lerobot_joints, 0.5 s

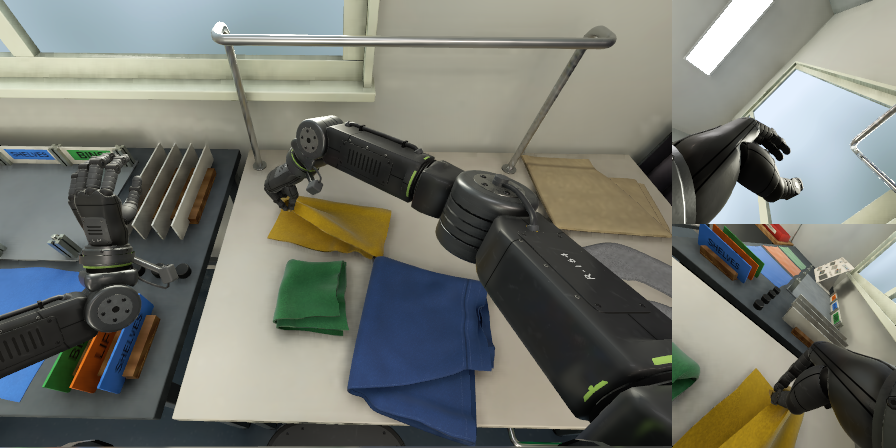R joints 71 0 -81 51 90 -58 -40, 567 111 875, 0 -7 -100, 11 99 -7, 0, tips 11 30 105, 14 42 105, 5 37 53, -9 36 47, -18 35 43. L joints 11 75 -51 120 90 76 -41, 480 323 1061, 100 -1 3, 3 0 -100, 32, tips 13 -17 104, 18 -62 106, 4 -62 106, -10 -62 102, -23 -64 92. Torso joints 730. Base. Head 0 53. Camera 128 2 1392, 60 0 -80, 0 -100 0
{"right_j1.pos": 71.2, "right_j2.pos": 0.1, "right_j3.pos": -81.1, "right_j4.pos": 51.1, "right_j5.pos": 90.5, "right_j6.pos": -57.8, "right_j7.pos": -40.2, "right_grip.pos": 0, "right_thumb_x.pos": 11.1, "right_thumb_y.pos": 30.2, "right_thumb_z.pos": 104.8, "right_index_x.pos": 14.3, "right_index_y.pos": 42.1, "right_index_z.pos": 105.2, "right_middle_x.pos": 5.1, "right_middle_y.pos": 37.4, "right_middle_z.pos": 53.1, "right_ring_x.pos": -8.8, "right_ring_y.pos": 35.8, "right_ring_z.pos": 46.7, "right_little_x.pos": -18.4, "right_little_y.pos": 35.3, "right_little_z.pos": 42.7, "left_j1.pos": 10.7, "left_j2.pos": 75.3, "left_j3.pos": -50.6, "left_j4.pos": 119.6, "left_j5.pos": 89.6, "left_j6.pos": 76.3, "left_j7.pos": -41.4, "left_grip.pos": 40, "left_thumb_x.pos": 12.7, "left_thumb_y.pos": -17.1, "left_thumb_z.pos": 104.4, "left_index_x.pos": 17.7, "left_index_y.pos": -61.6, "left_index_z.pos": 105.5, "left_middle_x.pos": 3.7, "left_middle_y.pos": -61.8, "left_middle_z.pos": 105.6, "left_ring_x.pos": -10.4, "left_ring_y.pos": -61.8, "left_ring_z.pos": 102.2, "left_little_x.pos": -23.3, "left_little_y.pos": -63.9, "left_little_z.pos": 91.8, "t1.pos": 730.2, "forward.pos": 0.0, "left.pos": 0.0, "turn_left.pos": 0.0, "pan.pos": -0.1, "tilt.pos": 52.8}

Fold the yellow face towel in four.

{"right_j1.pos": 69.3, "right_j2.pos": -2.2, "right_j3.pos": -78.8, "right_j4.pos": 42.4, "right_j5.pos": 94.7, "right_j6.pos": -52.8, "right_j7.pos": -46.9, "right_grip.pos": 1, "right_thumb_x.pos": 17.3, "right_thumb_y.pos": 63.6, "right_thumb_z.pos": 87.1, "right_index_x.pos": 21.7, "right_index_y.pos": 11.0, "right_index_z.pos": 84.7, "right_middle_x.pos": 5.1, "right_middle_y.pos": 37.4, "right_middle_z.pos": 53.1, "right_ring_x.pos": -9.0, "right_ring_y.pos": 36.0, "right_ring_z.pos": 46.4, "right_little_x.pos": -18.1, "right_little_y.pos": 35.3, "right_little_z.pos": 42.7, "left_j1.pos": 10.7, "left_j2.pos": 75.4, "left_j3.pos": -50.6, "left_j4.pos": 119.6, "left_j5.pos": 89.6, "left_j6.pos": 76.3, "left_j7.pos": -41.4, "left_grip.pos": 39, "left_thumb_x.pos": 12.6, "left_thumb_y.pos": -17.2, "left_thumb_z.pos": 104.4, "left_index_x.pos": 16.9, "left_index_y.pos": -60.9, "left_index_z.pos": 105.5, "left_middle_x.pos": 3.5, "left_middle_y.pos": -62.2, "left_middle_z.pos": 105.4, "left_ring_x.pos": -10.0, "left_ring_y.pos": -61.9, "left_ring_z.pos": 102.1, "left_little_x.pos": -22.8, "left_little_y.pos": -64.2, "left_little_z.pos": 92.1, "t1.pos": 729.7, "forward.pos": 0.0, "left.pos": 0.0, "turn_left.pos": 0.0, "pan.pos": 0.0, "tilt.pos": 52.8}
